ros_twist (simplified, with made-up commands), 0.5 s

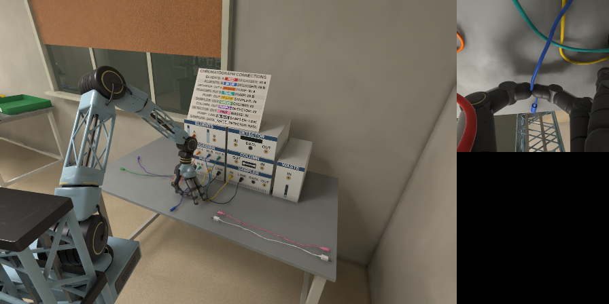R 581 -132 24, -29 1 -96, -31 -95 9, 0, tips 0 -13 158, 30 110 169, 0 7 160, -30 102 173. Base. Camera -340 -492 774, 88 13 -45, 16 -99 4

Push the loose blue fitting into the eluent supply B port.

twist: {linear: {x: 0.000, y: 0.000, z: -0.001}, angular: {x: 0.00, y: 0.00, z: 0.00}}
gripper: {position: 0.027}
thumb: {thumb_x: 0.000, thumb_y: -0.026, thumb_z: 0.005}
index: {index_x: 0.000, index_y: 0.011, index_z: -0.010}
middle: {middle_x: 0.000, middle_y: 0.036, middle_z: 0.010}
ring: {ring_x: 0.000, ring_y: 0.022, ring_z: -0.016}
cmd_vel: {linear: {x: 0.000, y: 0.000}, angular: {z: 0.000}}
